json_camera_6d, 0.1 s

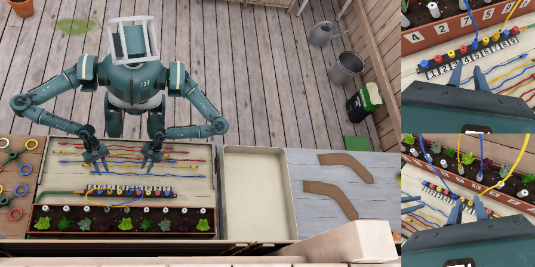R -463 178 1555, 22 87 44, -77 43 -47, 27. L -287 183 1712, -41 85 33, -84 -49 22, 27. Base. Camera 1775, 16 -45 -88
{"right": {"position": [-0.463, 0.178, 1.555], "rotation": [0.593, 0.236, -0.770, -0.775, 0.428, -0.466], "gripper": 0.027}, "left": {"position": [-0.287, 0.183, 1.712], "rotation": [-0.350, 0.191, -0.917, -0.843, -0.491, 0.219], "gripper": 0.027}, "base": [0.000, 0.000, 0.000]}

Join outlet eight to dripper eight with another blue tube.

{"right": {"position": [-0.469, 0.164, 1.580], "rotation": [0.700, 0.306, -0.645, -0.700, 0.471, -0.537], "gripper": 0.027}, "left": {"position": [-0.257, 0.181, 1.718], "rotation": [-0.488, 0.248, -0.837, -0.795, -0.522, 0.310], "gripper": 0.027}, "base": [0.000, 0.000, 0.000]}
